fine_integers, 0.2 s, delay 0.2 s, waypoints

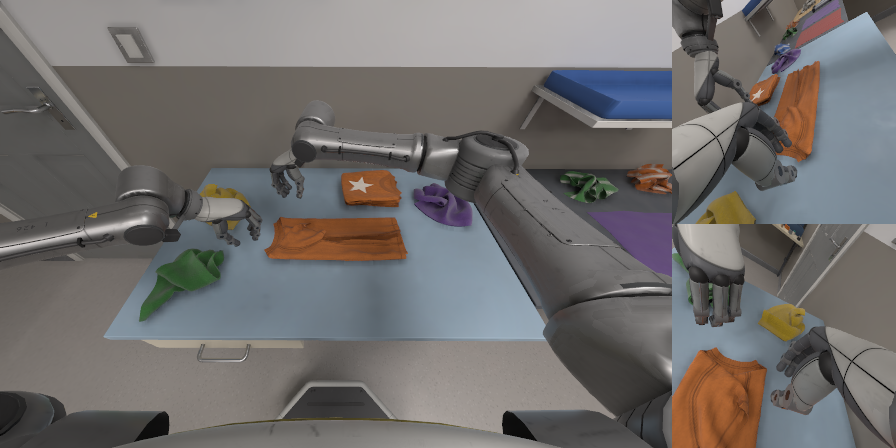R 650 133 902, -4 -9 -100, 36 93 -10, 29, tips 15 28 134, 25 73 135, 7 74 135, -11 74 132. L 500 241 875, 2 -4 -100, -56 83 -4, 29, tips 15 -28 134, 25 -74 135, 7 -74 135, -11 -74 131. Base. Head 0 48. Camera 135 2 1340, 67 0 -75, 0 -100 0
64976,13330,90226,-5701,-30624,1471,2945,1482,2784,13422,2476,7327,13495,658,7372,13520,-1119,7390,13161,50038,24138,87457,-9142,29972,-620,2925,1490,-2830,13413,2504,-7369,13540,651,-7380,13504,-1138,-7423,13114,0,0,0,-12,8371

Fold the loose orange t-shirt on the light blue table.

65211,16952,86314,-5825,-30836,980,2962,1528,2767,13424,2473,7335,13493,655,7411,13518,-1116,7398,13158,51009,22148,85317,-5548,30786,-1348,2967,1534,-2804,13421,2502,-7297,13538,648,-7390,13501,-1135,-7383,13111,23,-4,0,-5,8368
